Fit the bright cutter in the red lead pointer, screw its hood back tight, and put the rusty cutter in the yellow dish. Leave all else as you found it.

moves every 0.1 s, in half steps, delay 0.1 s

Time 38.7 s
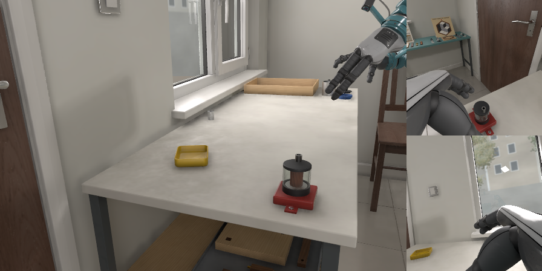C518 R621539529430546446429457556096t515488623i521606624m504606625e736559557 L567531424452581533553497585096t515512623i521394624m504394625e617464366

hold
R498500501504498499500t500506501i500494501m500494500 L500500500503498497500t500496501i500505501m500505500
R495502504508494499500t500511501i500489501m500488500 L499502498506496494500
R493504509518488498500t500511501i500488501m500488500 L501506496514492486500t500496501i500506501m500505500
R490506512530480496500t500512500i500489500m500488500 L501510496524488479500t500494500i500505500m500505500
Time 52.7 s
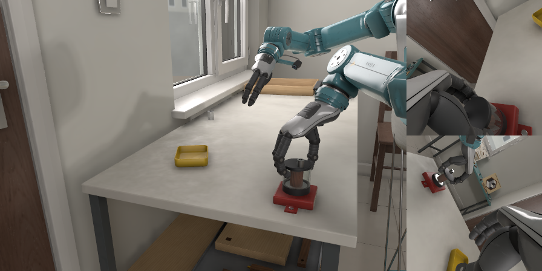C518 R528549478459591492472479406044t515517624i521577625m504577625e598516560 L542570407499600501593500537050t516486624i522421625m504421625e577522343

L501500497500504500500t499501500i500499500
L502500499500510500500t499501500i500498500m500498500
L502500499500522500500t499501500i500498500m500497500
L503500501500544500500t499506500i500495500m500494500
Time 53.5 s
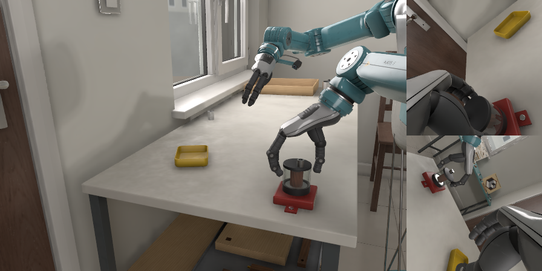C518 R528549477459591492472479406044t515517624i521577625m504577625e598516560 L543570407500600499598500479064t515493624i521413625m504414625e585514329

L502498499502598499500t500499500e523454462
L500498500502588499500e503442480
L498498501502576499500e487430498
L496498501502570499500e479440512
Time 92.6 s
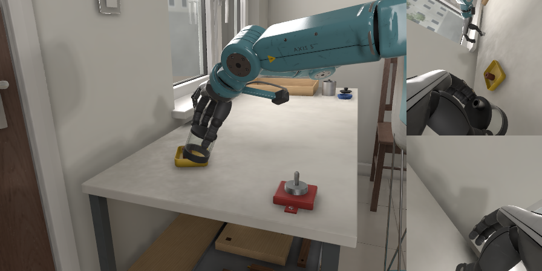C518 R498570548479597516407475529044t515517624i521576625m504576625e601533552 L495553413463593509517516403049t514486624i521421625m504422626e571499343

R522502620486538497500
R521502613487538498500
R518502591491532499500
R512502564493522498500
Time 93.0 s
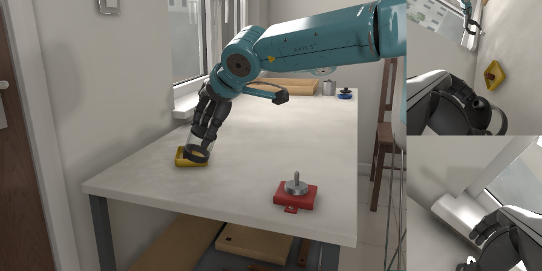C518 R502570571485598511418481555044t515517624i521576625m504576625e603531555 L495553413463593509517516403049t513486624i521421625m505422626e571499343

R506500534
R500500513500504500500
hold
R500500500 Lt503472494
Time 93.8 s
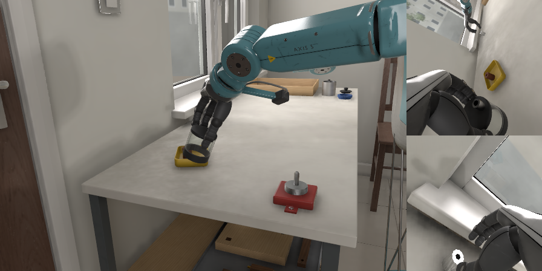C518 R503571576486598510421482559036t515521624i521573625m504572625e603531555 L495553413463593509517516403049t514486624i521421625m505422626e571499343

R496532501501500497500t501507499i500497499m500499499
R498538501t500501500i500499500m500499500
R498536501t500503500i500497500
R500532500t500498501i500502501m500501501
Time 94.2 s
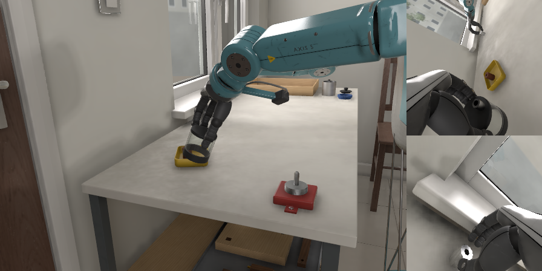C518 R502579576487599511421483559032t515524624i521571625m504572625e601533553 L495553413463593509517516403049t514486624i521421625m505422626e571499343

R500522500i500501500m500500501
R500512500t500498500m500499500
Rm500499500
hold
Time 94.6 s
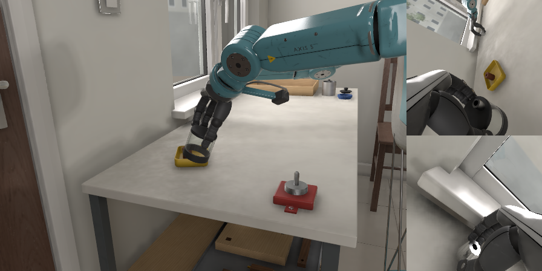C518 R502582576487599511421483559034t515522624i521572625m504571625e601534552 L495553413463593509517516403049t514486624i521421625m505422626e571499343

hold
Rt500501500m500498500
Rt500505500i500496500m500495500
Rm500495500
Rt500504500i500496500m500494500
Rt500504500i500496500m500494500
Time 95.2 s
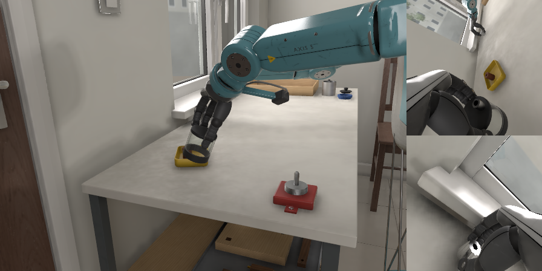C518 R502582576487599511421483559026t515526624i521568625m504567626e601534552 L495553413463593509517516403049t514486624i521421625m505422626e571499343

Rt500504500i500496500m500494500
Rt500504500i500496500m500494500
Rt500499500i500496500m500499499
Rt500505499i500498500m500498499
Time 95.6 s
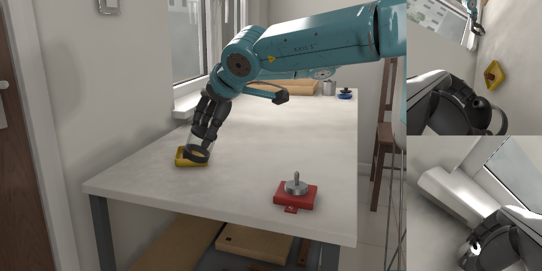C518 R502582576487599511421483559019t515528625i521564625m504561626e601534552 L495553413463593509517516403049t514486624i521421625m505422626e571499343

Rt501513496i500494498m500496498
Rt501518495i500491497m500494498 Lt503472494
R500492500t501513496i500493497m500495498e503492508
R500480500t501513496i499492497
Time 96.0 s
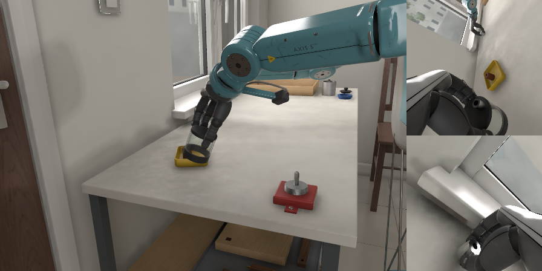C518 R502582576487599511421483559016t516531624i522564625m504560625e601533552 L495553413463593509517516403049t515486624i521421625m505422625e571499343

R501462496
R502446489498498501500
R506438470500492500500t501514496i500491498m501495498
R513438447500486500500t501516495i500489497m501494498
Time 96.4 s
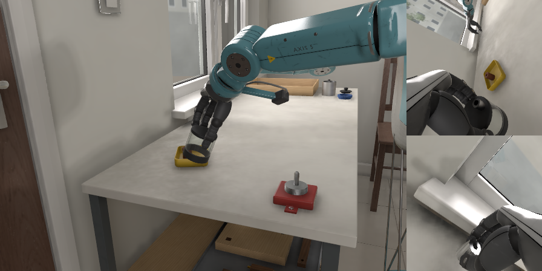C518 R503571573486598510420483557016t516531624i521564625m504560625e603530555 L495553413463593509517516403049t515486624i521421625m505422625e571499343

R519448421500480500500t501518494i499488496
R523460405500474500500
R527476391500470500500m500494497
R528488382499470498500e515502505
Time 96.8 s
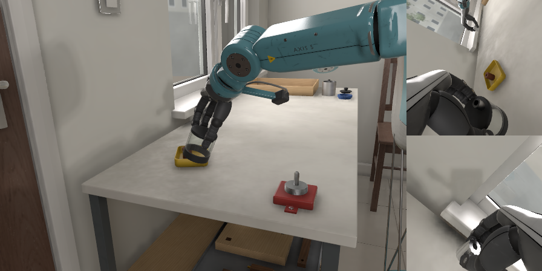C518 R508562553484598508411482542015t516531624i521563625m504559625e607530558 L495553413463593509517516403049t515486624i521421625m505422625e571499343

R529498379499468498500
R528500377497468499500
R530502375497468499500
R528502377498468501500
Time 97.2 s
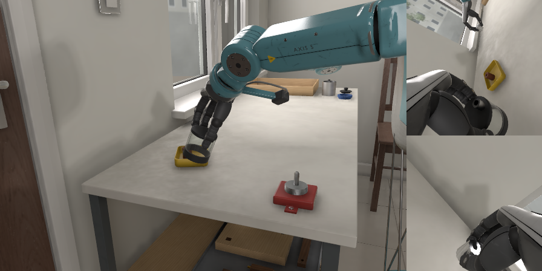C518 R514562527483598504404482520015t516531624i521563625m504559625e608532557 L495553413463593509517516403049t515486624i521421625m505422625e571499343

R528502377500468500500
R528500377499468498500
R526500378499466498500e474518469
R526500378498466501500e471518466
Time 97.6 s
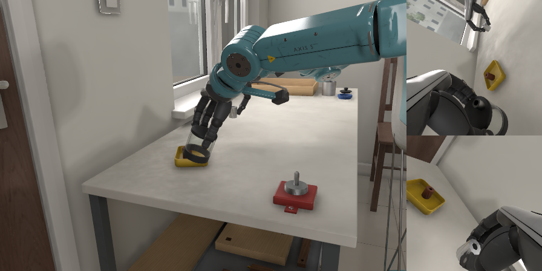C518 R520562500483598500402483496015t516531624i521563625m504559625e604537551 L495553413463593509517516403049t515486624i521421625m505422625e571499343

R529500379498468501500e468522458
R529500379500468500500e465524451
R526500378500468500500e465522444
R526500378498468501500e464518441
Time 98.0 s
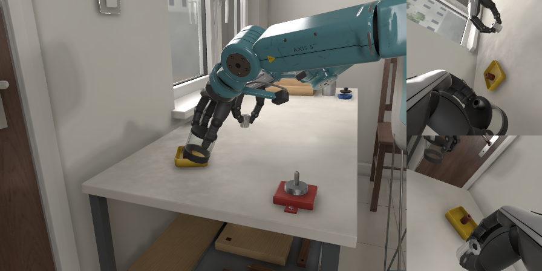C518 R526562474483598496405482473015t516531624i521563625m504559625e596542540 L495553413463593509517516403049t515486624i521421625m505422625e571499343

R529502379497468499500
R529500379499468498500
R529500379500468500500
R528500377498468501500
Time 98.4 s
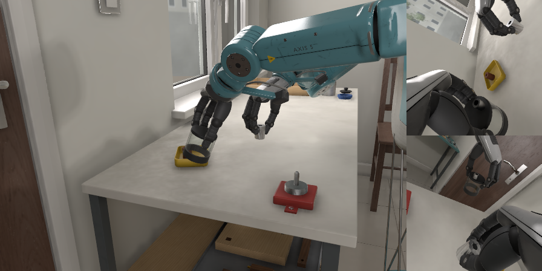C518 R533563447485598492415483451015t516531624i521563625m504559625e589545525 L495553413463593509517516403049t515486624i521421625m505422625e571499343

R527500380498468501500
R527500380500468500500
R526500382500470500500e470490423
R526500389498470501500
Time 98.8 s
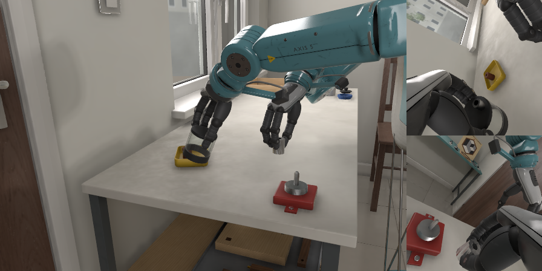C518 R539563421487599489428483432015t516531624i521563625m504559625e583545508 L495553413463593509517516403049t515486624i521421625m505422625e571499343

R520498414498476501500
R513498442498484501500
R508500469
R503500490499498498500
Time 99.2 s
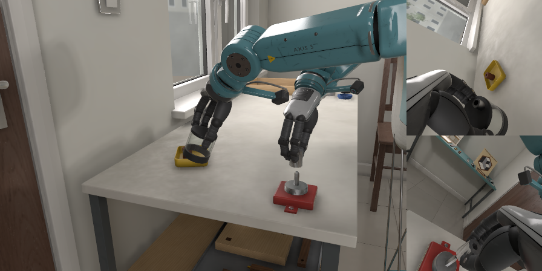C518 R542563407488598487438482424015t516531624i521563625m504559625e580544498 L495553413463593509517516403049t515486624i521421625m505422625e571499343

hold
hold
Rt500519494m501495499
hold
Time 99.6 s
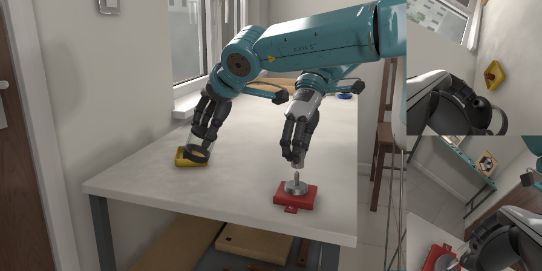C518 R542563407489598487438483424015t516531624i521563625m504559625e580543498 L495553413463593509517516403049t515486624i521421625m505422625e571499343

R500500500
R501504502500496500500
R501506504500494500500
R499508504500492500500
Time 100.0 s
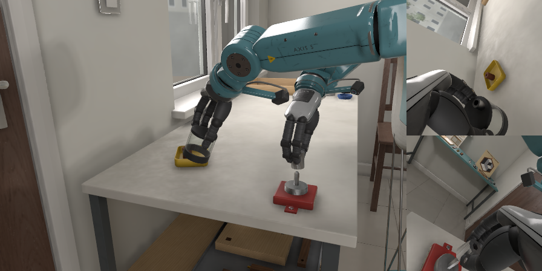C518 R542564407489598486439483422015t515531624i521563625m504560626e580544499 L495553413463593509517516403049t515486624i521421625m505422625e571499343

R501508502500492500500
R501508502
R501510502
R500510500
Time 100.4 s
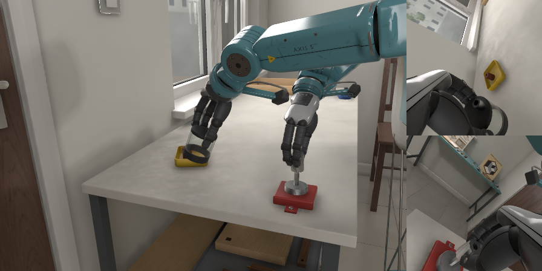C518 R542566407490598486442483420015t515531624i521563625m504560626e581544500 L495553413463593509517516403049t515486624i521421625m505422625e571499343

R500510500
R500510500
R500512500 Lt501472494i499520496
R500512500
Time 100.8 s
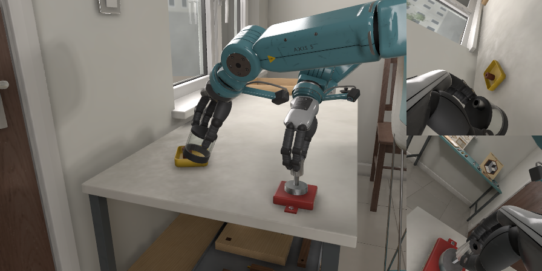C518 R542568408490599486442483420015t515531624i521563625m504559626e581545501 L495553413463593509517516403049t515486624i521421625m505422625e571499343

R500510500
R500510500
R500510500
R500510500
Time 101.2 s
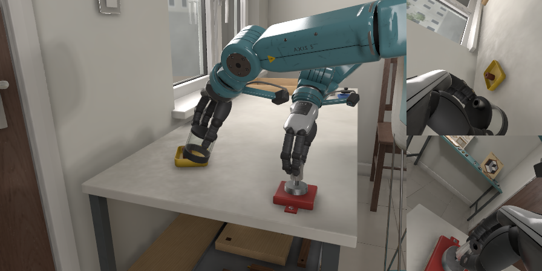C518 R542571408490599486442483420015t515531624i521563625m504560626e582546501 L495553413463593509517516403049t515486624i521421625m505422625e571499343

R502510499
R502510499
R500510500
R500510500
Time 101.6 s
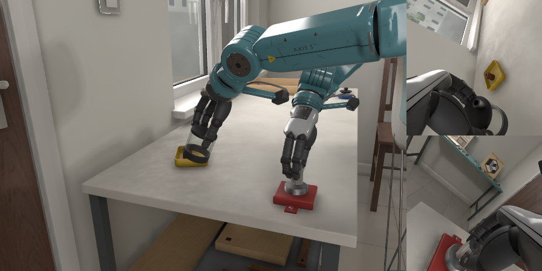C518 R542573408490598486442483420015t515531624i521563625m504560626e583547501 L495553413463593509517516403049t515486624i521421625m505422625e571499343

R500508500t501518494m500494497
R500504500
hold
hold
R500504500t501512497i500492498m500496499
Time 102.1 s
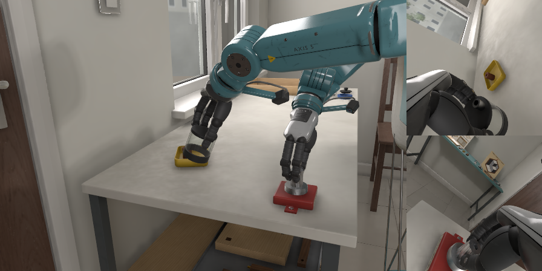C518 R542574407490598486442483420015t515531624i521563625m504559625e583547501 L495553413463593509517516403049t515486624i521421625m505422625e571499343

Rt500503500i500498500m500499500
Rt500499500i500501500m500501500
R500502500t500499500i500501500m500501500
R500500500t500498500i500502500m500502500
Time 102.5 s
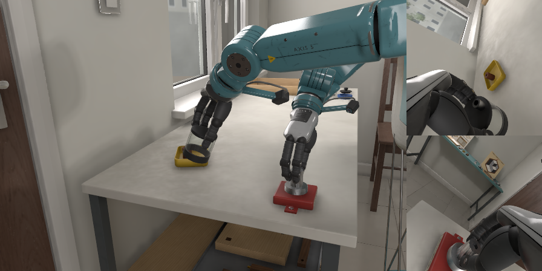C518 R542574407490598486442483420019t515529624i521565625m503561626e583547501 L495553413463593509517516403049t515486624i521421625m505422625e571499343

R500492500t500498500i500502500m500503500
R500476500t500493500i500507500m500509499
R499458503t500489500i500512500m501513499 L502500499
R498448511501500502500i500509500m501512500 L510500499499494498500
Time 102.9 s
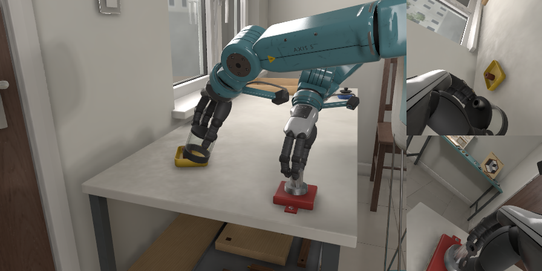C518 R542569408490598486442483420033t515523624i521573625m504570625e582545501 L495553413463593509517516403049t515486624i521421625m505422625e571499343

R494446525501498504500i500503500 L525498498500488494500
R487454553503494509500 L547496496502476489500
R481468579505490513500 L568498493503464484500
R481480590505488513500e501478587 L578500491504462482500
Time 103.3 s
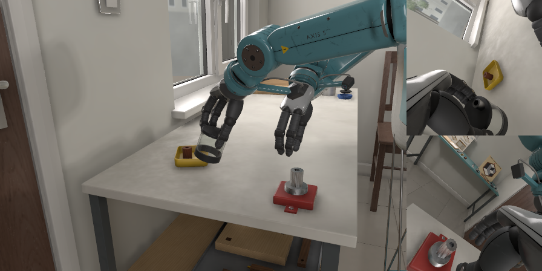C518 R539560419484598487447481418043t515518624i521576625m504576625e580542510 L504552411469595503535515407049t515486624i521421625m505422625e574490338

R482486587504490511500 L578500491505462479500e524456472
R480486586504490511500 L578500491505460479500e523486470
R475484596507488514500 L585500489505454477500
R473484609508488516500 L591500489504450475500
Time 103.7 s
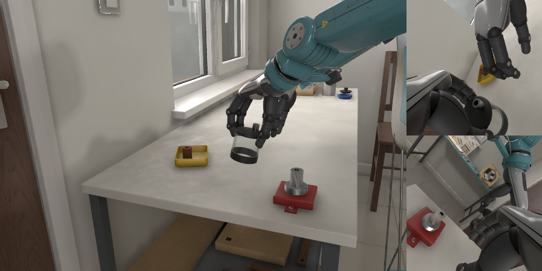C518 R534556438475596489456479413044t515517624i521576625m504577625e582537529 L523553409483599500563510423049t515486624i521421625m505422625e580485331

R473482616506488517500 L591502489505450477500
R475484615506486517500 L581510490503456480500
R474484611508486516500 L559524492503468484500
R476484604507488514500 L537536495500480489500
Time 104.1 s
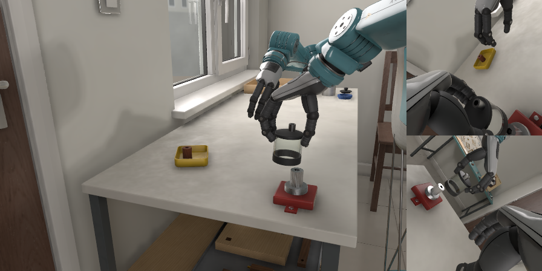C518 R528552463463593491468478408044t515517624i521576625m504577625e591528548 L540555407497600500584502447049t515486624i521421625m505422625e583488326

R480488580504492511500 L516544498500492494500e494520506
R487494552503494508500 L504544499e494518506
R494498524 L499536498
L500522500
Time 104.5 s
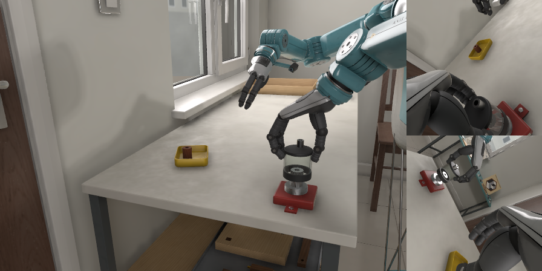C518 R525550475458590491474478406044t515517624i521576625m504577625e597523555 L542564406500600499586500450049t515486624i521421625m505422625e582493327

L500510500
hold
hold
hold
Le503512497
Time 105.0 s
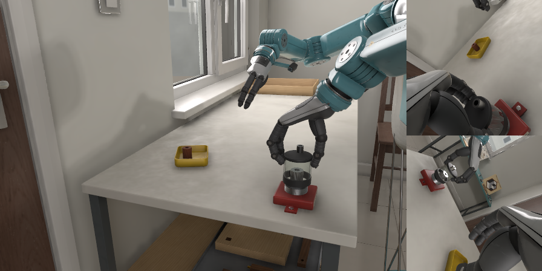C518 R525550475458590491474479406044t515517624i521576625m504577625e597523555 L542565406500600499586500449049t515486624i521421625m505422625e582493327

Le508530493
Le511544490
Le512548492
Le513548493
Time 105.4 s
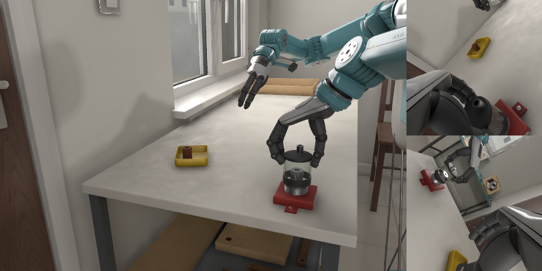C518 R525550475458590491474479406044t515517624i521576625m504577625e597524555 L542565406500600499586500449049t515486624i521421625m505422625e584502325

Lt500472494m501510498e514546497
Le514542497
hold
hold
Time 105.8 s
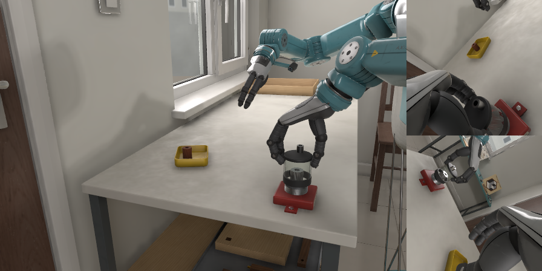C518 R525550475458590491473479406044t515517624i521576625m504577625e597523555 L542565406500600499586500449049t513486624i521421625m505422626e587509325

hold
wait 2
L501502504497500503500
L501506504495500504500
L501508504t503472494m500511497
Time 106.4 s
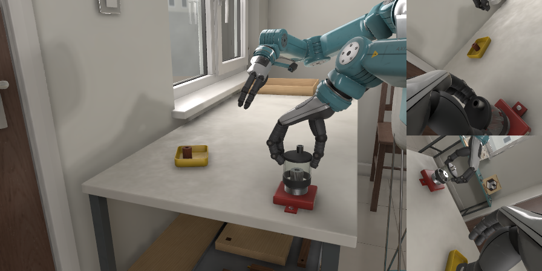C518 R525550475458590491473479406044t515517624i521576625m504577625e597523555 L542565407499600498586500449049t513486624i521421625m505422626e586510326

L500508500
L500508500
L500508500
L500508500
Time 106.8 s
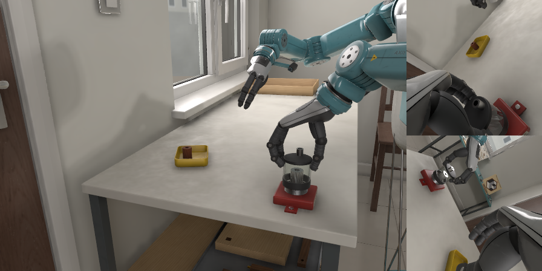C518 R525550475458590491473479406044t515517624i521576625m504577625e597523555 L542567407498600497586500449049t514486624i521421625m504422626e586511326

L500506500
L500506500
L500504500
L500506500
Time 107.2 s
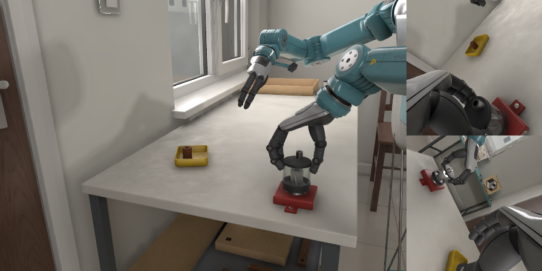C518 R525550475458590491474479406044t515517624i521576625m504577625e597523555 L542568407498600497586500449049t514486624i521422625m504422625e586511326

hold
L500500500
hold
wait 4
L500500500500508500500
